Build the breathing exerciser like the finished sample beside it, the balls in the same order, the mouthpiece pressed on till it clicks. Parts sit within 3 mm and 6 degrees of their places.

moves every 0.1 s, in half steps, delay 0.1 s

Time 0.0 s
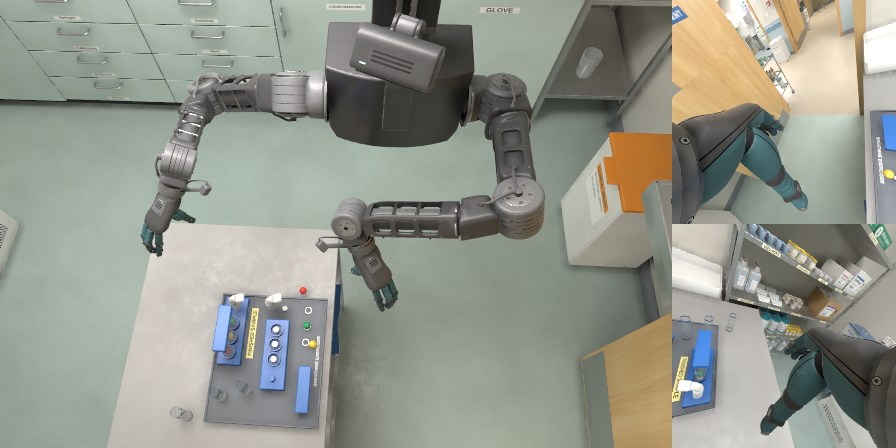C565 R385808387500600493435495424096t515488623i521606624m504606625r487607622e399800492 L509815353496600496439501579096t515512623i521394624m504394625r487393622e583746373

hold
B500500497
B500500490
B500500481
B500500470
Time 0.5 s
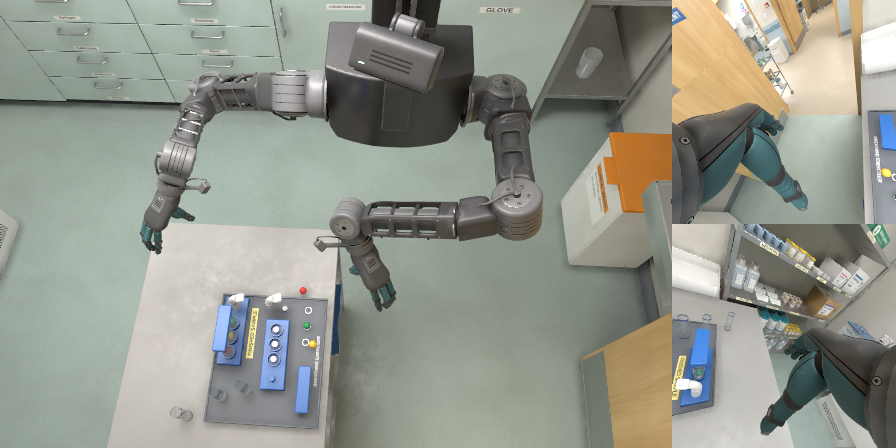C565 R384808389500600493434495425096t515488623i521606624m504606625r487607622e399800493 L508815353496600496440501580096t515512623i521394624m504394625r487393622e582746372

B500500460
B500500451
B500500444
B500500437
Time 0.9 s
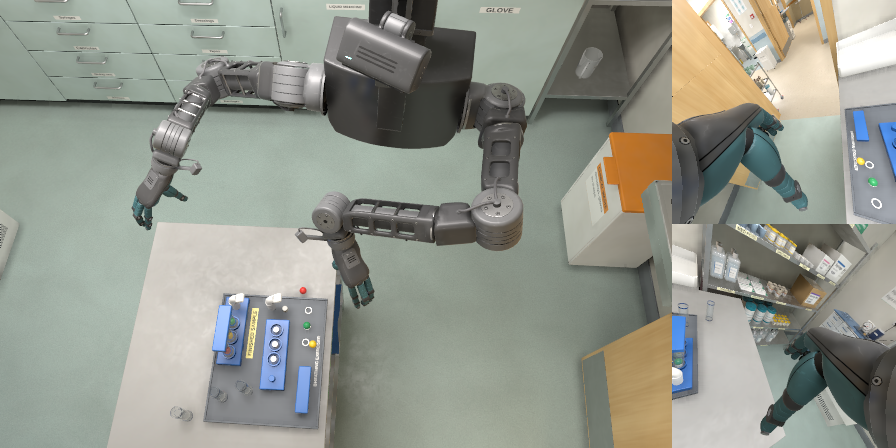C565 R375808408499600493425495434096t515488623i521606624m504606625r487607622e403800506 L493815357495600497451501587096t515512623i521394624m504394625r487393622e571746367

B500500430
B500500424
B500500420
B500500418
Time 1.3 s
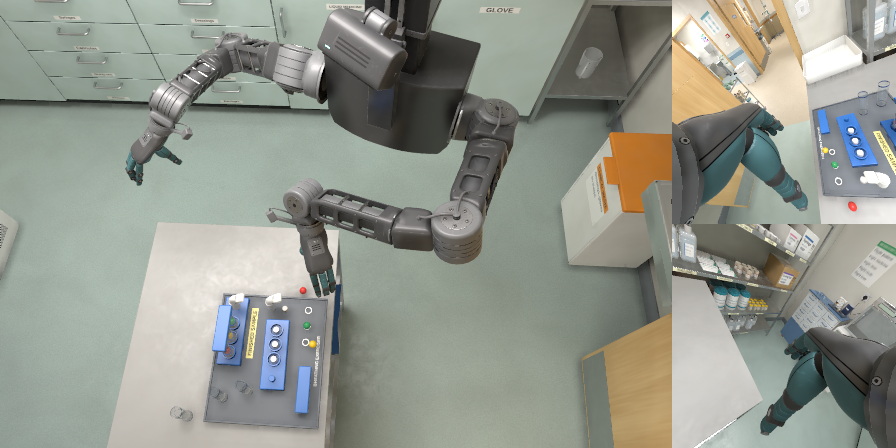C565 R367807440498600493413495451096t515488623i521606624m504606625r487607622e413801530 L471815366495600498470501595096t515512623i521394624m504394625r487393622e551746360

B500500416
B500500416
B500500416
B500500419
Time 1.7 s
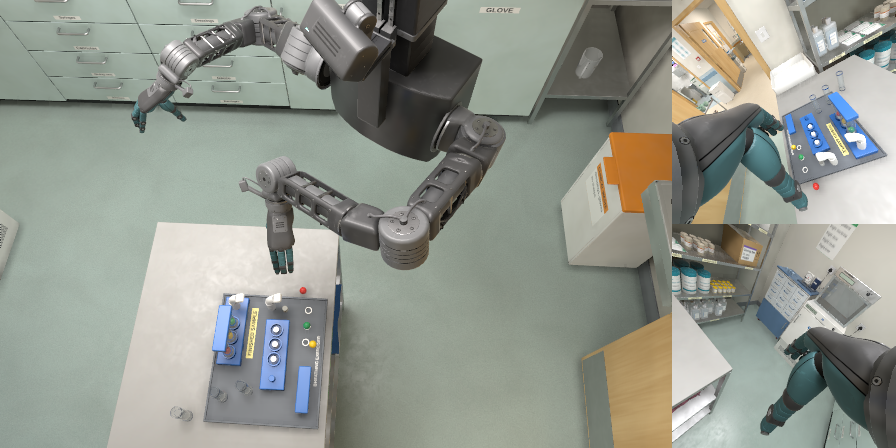C565 R365807474497600494405495470096t515488623i521606624m504606625r487607622e432801555 L451815380494600499490501600096t515512623i521394624m504394625r487393622e524746357

B500500422
B500500427
B500500432
B500500439
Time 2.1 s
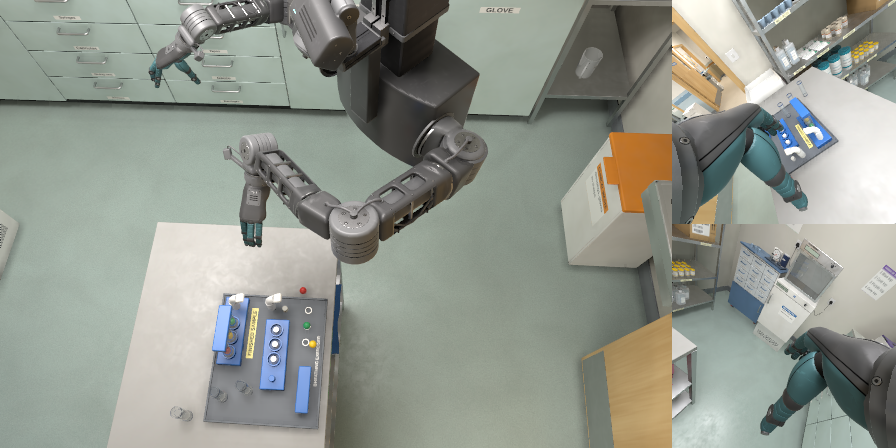C565 R372807515495600495400495495096t515488623i521606624m504606625r487607622e455801574 L432816401494600500516501599096t515512623i521394624m504394625r487393622e500746360

B500500446
B500500455
B500500464
B500500474
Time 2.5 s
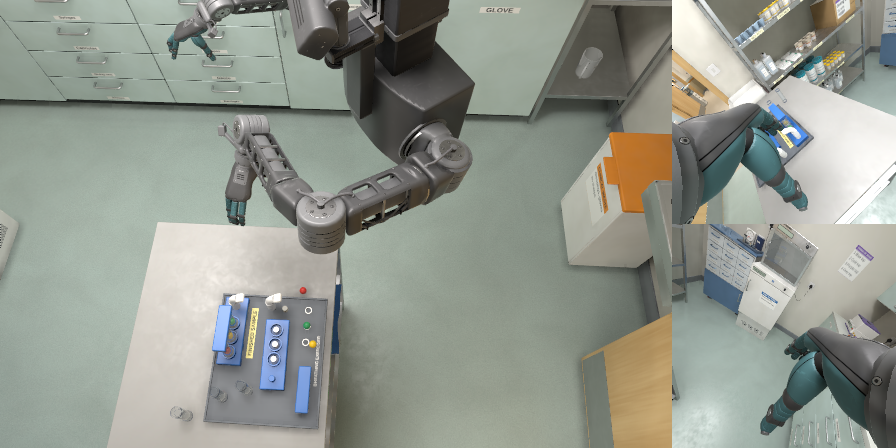C565 R381807537494600496401495510096t515488623i521606624m504606625r487607622e473801584 L423816416494600501530501595096t515512623i521394624m504394625r487393622e483746366

B500500484
hold
hold
B500500500
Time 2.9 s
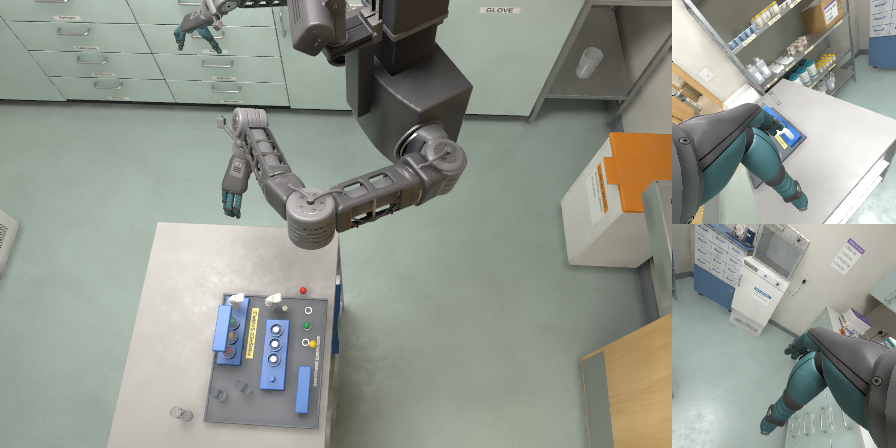C565 R384808543494600496401495514096t515488623i521606624m504606625r487607622e479801587 L421816420494600501534501594096t515512623i521394624m504394625r487393622e478746368

hold
Li501500500r500511501
Li502500500m501500500r500542494
Li502500500m502500500r502563467
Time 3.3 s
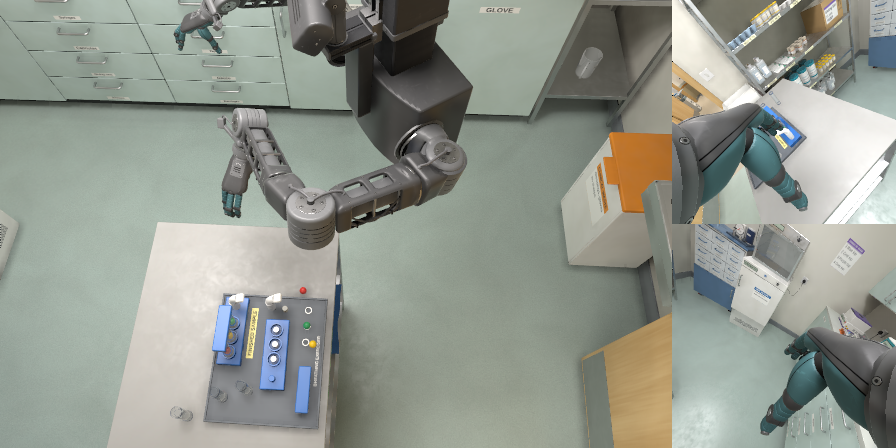C565 R384808543494600496401495514096t515488623i521606624m504606625r487607622e479800587 L421815420494600501534501594096t515512623i522395624m504394625r487402622e478746368

Lr503549448
Lr502521457
Lr501502478
Lr500500492
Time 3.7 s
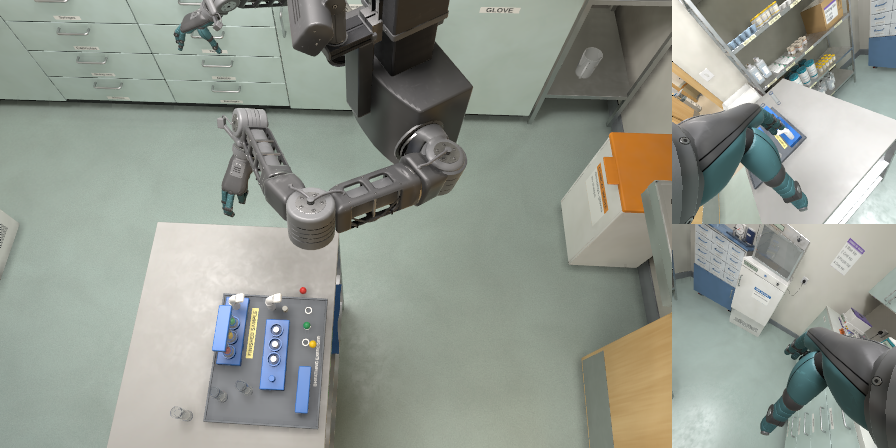C565 R384808543494600496401495514096t515488623i521606624m504606625r487607622e479800587 L421815420494600501534501594096t515512623i523394624m506394625r490460574e478746368

hold
hold
L501502498502496501500
L499506496506490502500
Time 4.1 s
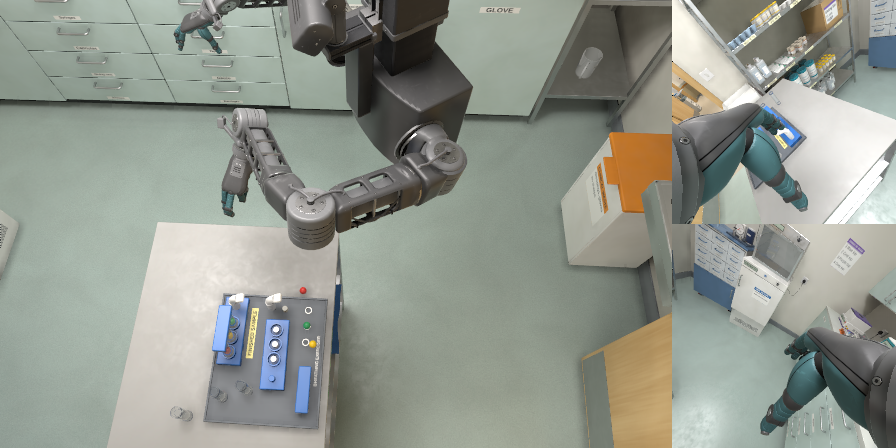C565 R384808543494600496401495514096t515488623i521606624m504606625r487607622e479800587 L421816420494600502534500594096t515512623i523394624m506394625r490460566e478746368

L499510491510482501500e506504487
L500514487516476503500e507506485
L501516484518468503500e511508478
L501520477522460503500e512514476
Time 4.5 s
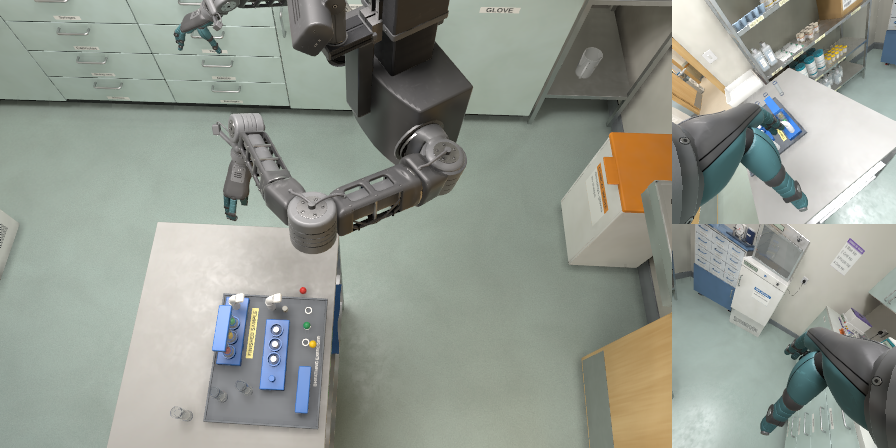C565 R384807543494600496401495514096t515488623i521606624m504606625r487607622e479800587 L421818419492599509520493598096t515512623i523394624m506394625r490460566e479747367

L501524475524452503500e512518476
L503526471527444502500e515518471
L505528470529438503500e518520468
L504532466529430501500e521520467
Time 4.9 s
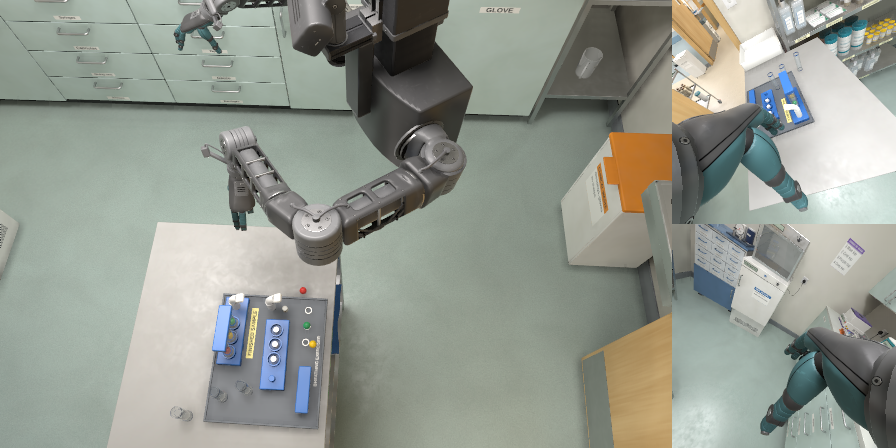C565 R384807543494600496401495514096t515488623i521606624m504606625r487607622e479800587 L421823414483596523485475596096t515512623i523394624m506394625r490460566e481750361

L508534463529422501500e524528463
L509534459528416498500e526526464
L512534456527410494500e531526461
L514536454526404491500e533530462
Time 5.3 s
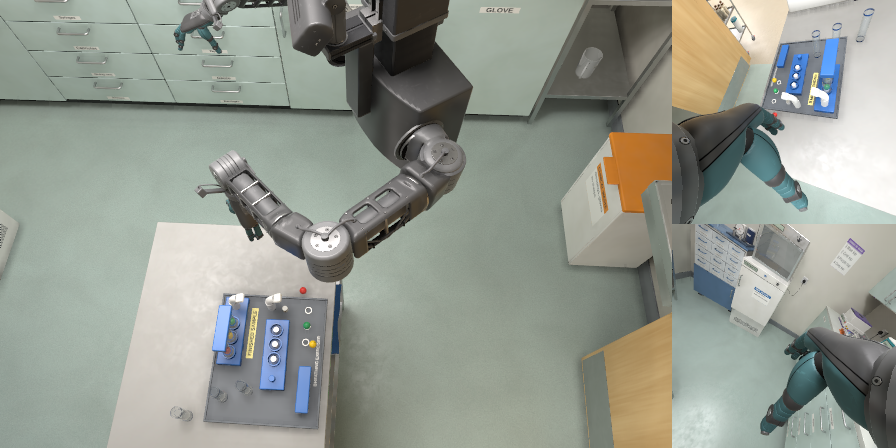C565 R384808543494600496401495514096t515488623i521606624m504606625r487607622e479800587 L423830406468590528438457565096t515512623i523394624m506394625r490460566e486755354

L519536453525398487500e538532459
L521536454524394482500e537528461
L521536452522392477500e540528464
L526536451521390473500e545532464
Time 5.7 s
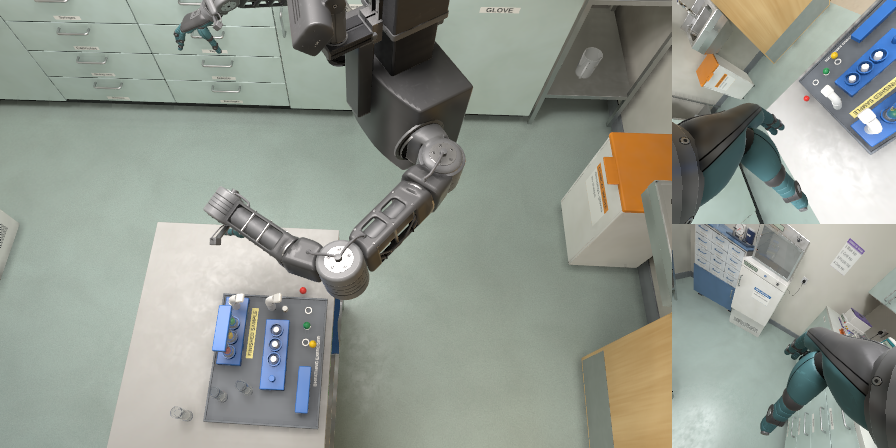C565 R384807543494600496401495514096t515488623i521606624m504606625r487607622e479800587 L426836397459589519410457507096t515512623i523394624m506394625r490460566e494761346

L528532452520388469500e544530466
L528530452520390464500
L527526454519392460500
L524522455520394456500
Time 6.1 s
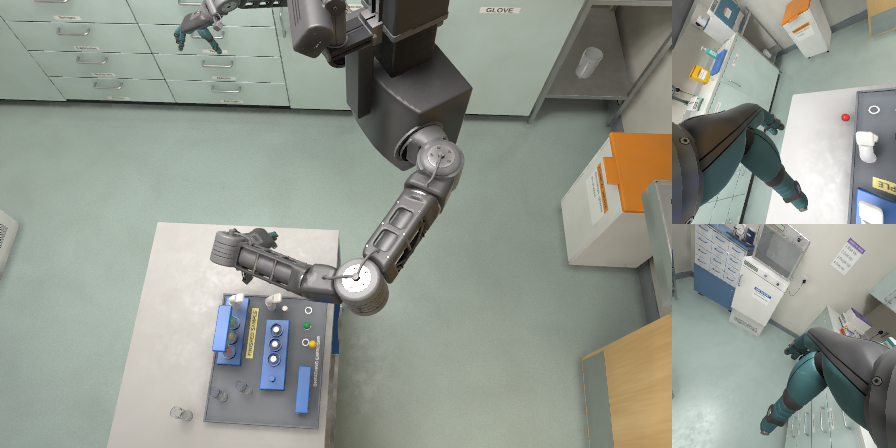C565 R384808543494600496401495514096t515488623i521606624m504606625r487607622e479801587 L433844385474597502435484426096t515512623i523394624m506394625r490460566e503768339

L524520457521396452500
L520516456521400452500
L517514453521406452500
L514512454523412453500
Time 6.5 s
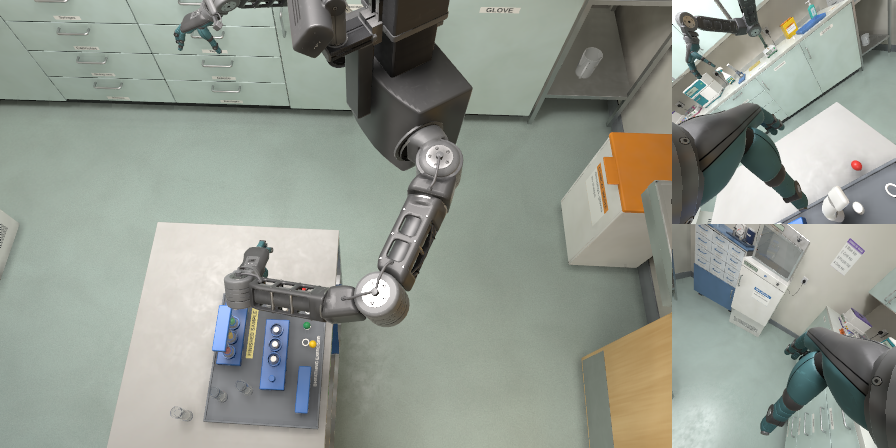C565 R384807543494600496401495514096t515488623i521606624m504606625r487607622e479801587 L439848377504599510502510400096t515512623i523394624m506394625r490460566e514773334

L512510454523416453500
L511508453524422455500
L509506452523428459500
L508506454522436463500
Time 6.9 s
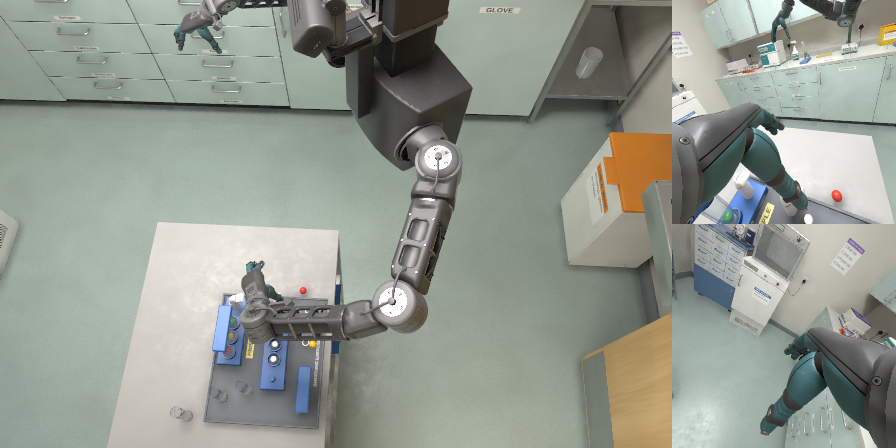C565 R384808543494600496401495514096t515488623i521606624m504606625r487607622e479801587 L442849369521592532556516418096t515512623i523394624m506394625r490460566e523776331

L505504458521442467500
L504504459520450471500
L503502463519458474500
L504502468515466479500
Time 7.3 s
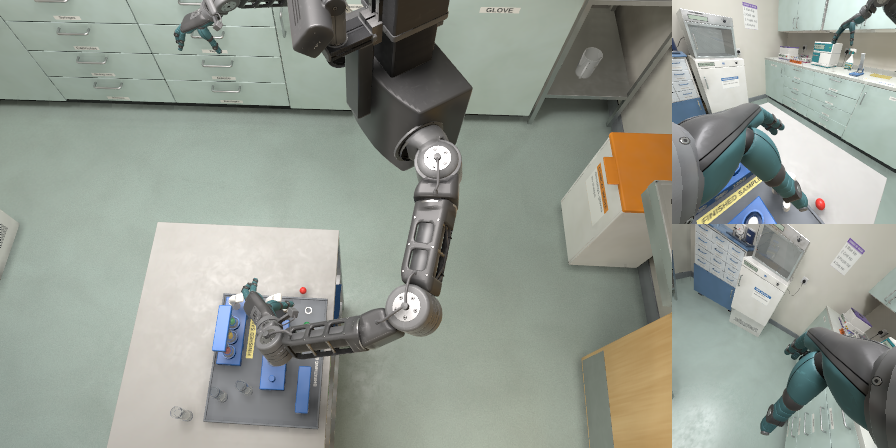C565 R384808543494600496401495514096t515488623i521606624m504606625r487607622e479801587 L443850360523578558589507455096t515512623i523394624m506394625r490460566e531777329

L502502473511472485500
L502502482509480490500
L501500490506490495500
L501500496501496498500
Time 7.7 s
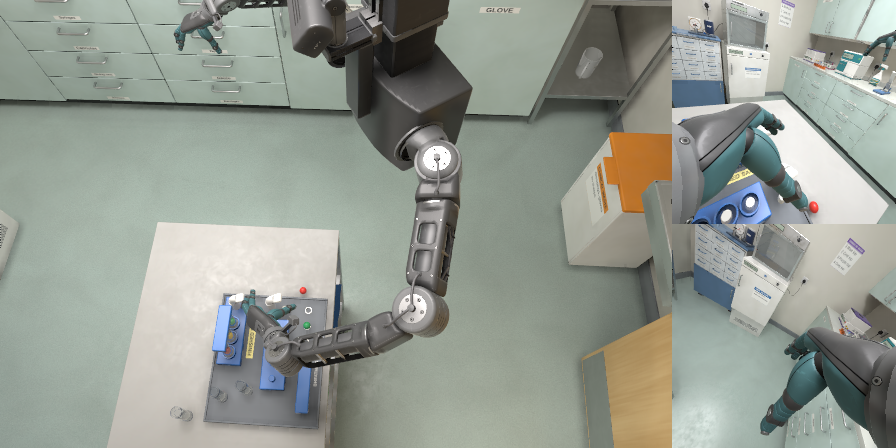C565 R384808543494600496401495514096t515488623i521606624m504606625r487607622e479801587 L444850355519570569596501472096t515512623i523394624m506394625r490460566e534777328

hold
L500500500500500500500
hold
L499502502t500496501i500506501m500505500
L496512499t500488501i500515501m500512500
